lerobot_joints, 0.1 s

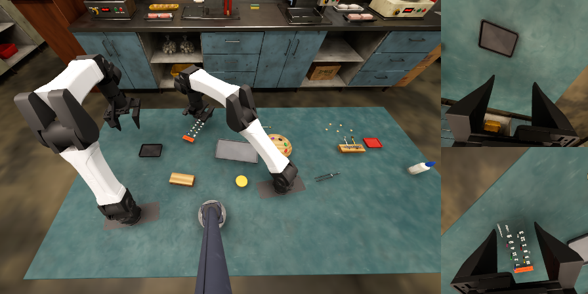R joints 37 58 35 87 95 -105, 495 -41 870, 5 -7 -100, -61 -79 2, 75. L joints 1 26 73 82 91 -1, 397 296 941, -2 1 -100, 4 100 1, 75. Camera -92 -13 1451, 53 -10 -84, -19 -98 0
{"right_j1.pos": 37.3, "right_j2.pos": 57.9, "right_j3.pos": 35.5, "right_j4.pos": 86.6, "right_j5.pos": 95.0, "right_j6.pos": -105.1, "right_grip.pos": 100, "left_j1.pos": 1.2, "left_j2.pos": 25.8, "left_j3.pos": 73.0, "left_j4.pos": 82.4, "left_j5.pos": 90.8, "left_j6.pos": -1.1, "left_grip.pos": 100}

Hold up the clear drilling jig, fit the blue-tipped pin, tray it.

{"right_j1.pos": 37.4, "right_j2.pos": 59.5, "right_j3.pos": 32.6, "right_j4.pos": 87.8, "right_j5.pos": 95.0, "right_j6.pos": -107.6, "right_grip.pos": 100, "left_j1.pos": 1.2, "left_j2.pos": 25.8, "left_j3.pos": 73.0, "left_j4.pos": 82.4, "left_j5.pos": 90.8, "left_j6.pos": -1.1, "left_grip.pos": 100}
